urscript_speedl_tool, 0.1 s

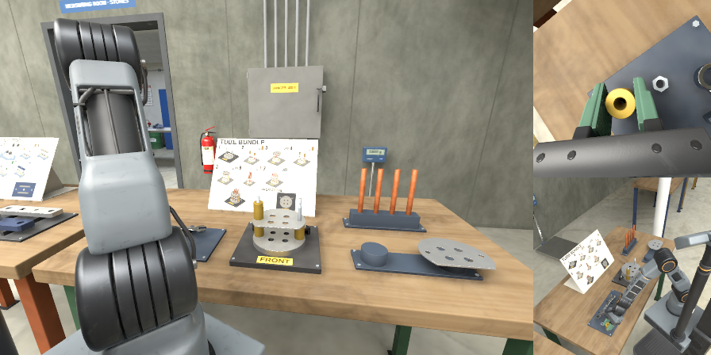R -439 348 632, -51 78 37, 58 0 81, 28. Base. Camera 392, 0 28 96, 100 1 0

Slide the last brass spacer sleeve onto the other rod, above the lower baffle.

speedl(in_tool([0.024, 0.001, -0.038, 0.00, 0.00, 0.00]), a=5)
rq_move(254)
set_base([0.000, 0.000, 0.00])
